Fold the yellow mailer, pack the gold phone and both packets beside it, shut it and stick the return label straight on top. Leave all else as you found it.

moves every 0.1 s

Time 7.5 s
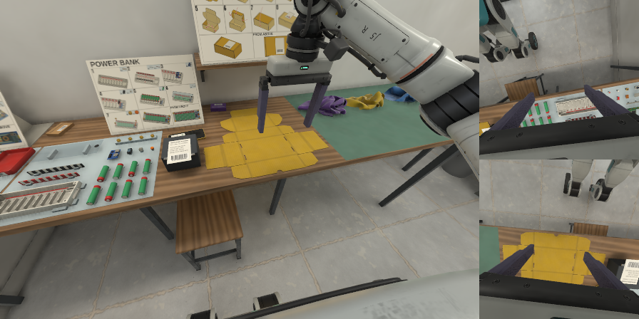C546 R529565349500600500402500482128e586529311 L367560281500600500402500481128e368504207 E489546

hold
E508498
E526493
E543488
E544487
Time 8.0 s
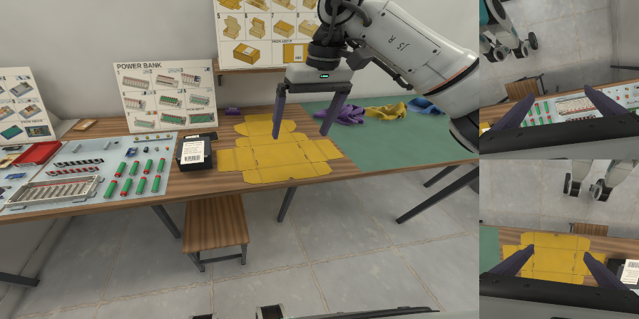C544 R542566344500600500400500493128e595529300 L373560295500600500400500493128e366505221 E496544

hold
hold
hold
hold
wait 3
B500500499
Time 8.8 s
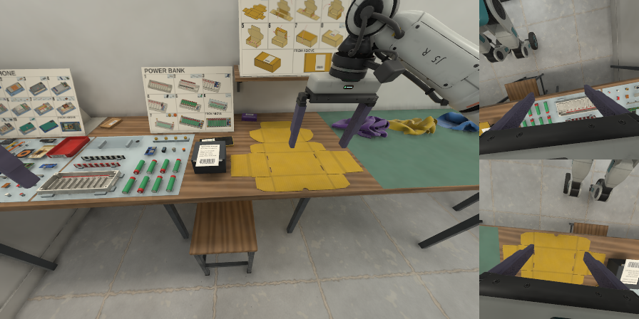C543 R550566340500600500400500501128e599530292 L378561304500600500400500500128e365505231 E500543

B500500495
B500500488
B500500481
B500500474
R501500500 L501500501 B500500467
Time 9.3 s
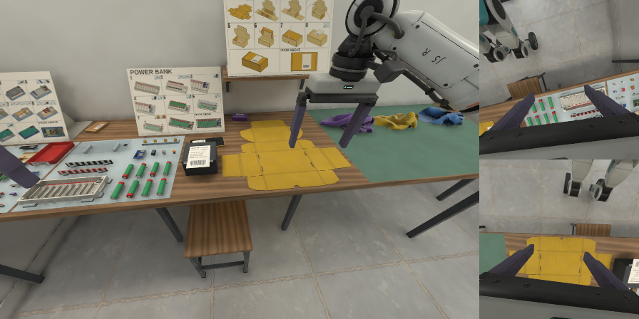C543 R550566340500600500400500501128e598530294 L378561304500600500400500500128e365505229 E500543

B500500460
B500500454
B500500449
B500500444
R501500499 B500500439
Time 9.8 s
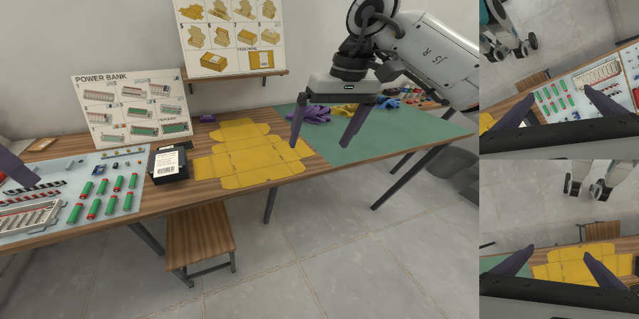C543 R551566340500600500400500501128e598530295 L379561304500600500400500500128e365505228 E500543

B500500434
B500500430
L501500501 B500500426
B500500423
B500500421
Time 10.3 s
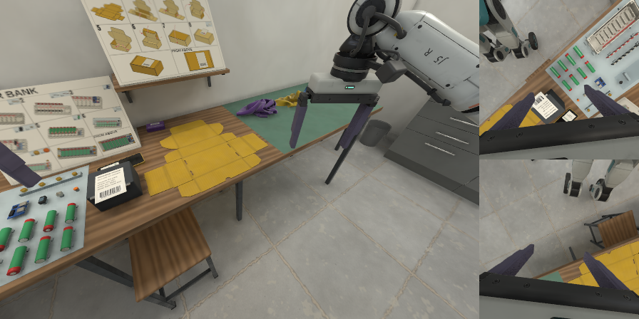C543 R551566340500600500400500501128e597530295 L379561304500600500400500500128e365504227 E500543

B500500420
B500500419
B500500418
B500500417
B500500418
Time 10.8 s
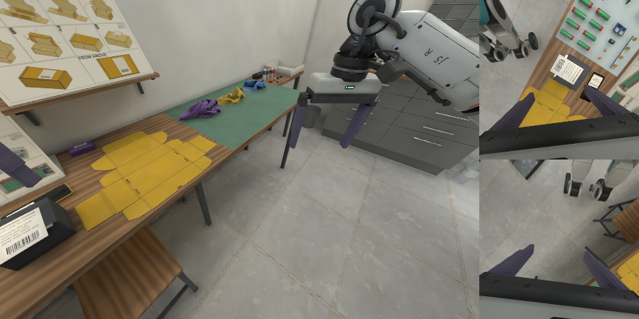C543 R551566340500600500400500501128e597530295 L379561304500600500400500500128e365504227 E500543

B500500420
B500500422
B500500424
B500500427
B500500431
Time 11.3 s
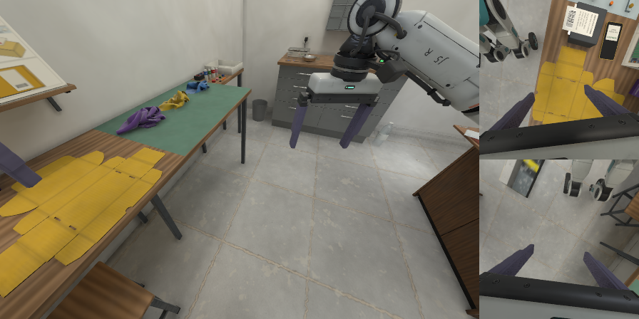C543 R551566340500600500400500501128e598530295 L379561304500600500400500500128e365504228 E500543

B500500435
B500500440
B500500445
L499500499 B500500450
B500500456
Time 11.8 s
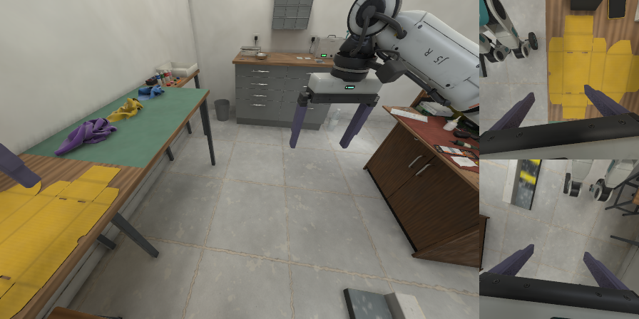C543 R551566340500600500400500501128e598530294 L378561304500600500400500500128e365504229 E500543

R499500500 B500500463
B500500469
B500500475
B500500482
R499500501 L499500499 B500500490
